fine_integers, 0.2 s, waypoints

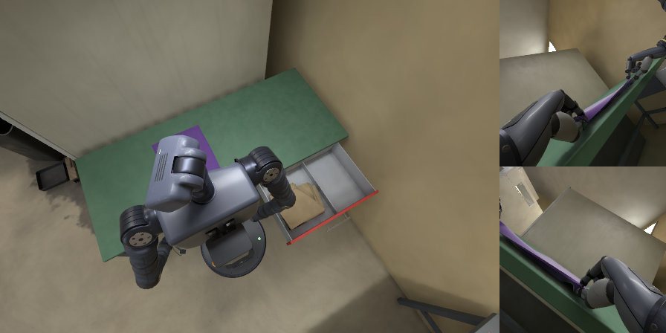R 217 -97 840, 79 26 -56, 53 18 83, 0, tips 15 42 123, 17 51 125, 6 45 63, -10 43 56, -22 42 51. L 210 173 840, 54 -60 -59, -40 44 -81, 0, tips 11 -47 121, 17 -54 124, 7 -45 63, -10 -43 56, -22 -42 51. Base. Camera -177 -26 2183, 33 -19 -92, -47 -88 1
21670,-9702,83990,13905,19202,10191,0,1466,4191,12304,1705,5113,12485,628,4468,6293,-1006,4318,5585,-2186,4170,5105,21032,17330,84019,-9154,23777,-12035,0,1128,-4674,12051,1699,-5368,12389,665,-4485,6278,-1041,-4321,5575,-2183,-4156,5087,0,0,0

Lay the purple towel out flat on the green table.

21671,-9708,84170,13906,19200,10198,0,1664,5038,11855,1902,4262,11884,628,4368,6750,-1005,4217,5942,-2086,4020,5606,21040,17339,84211,-9166,23768,-12030,0,1629,-4870,11853,1799,-4466,11941,666,-4384,6734,-1040,-4169,5934,-2088,-4007,5595,-11,0,0
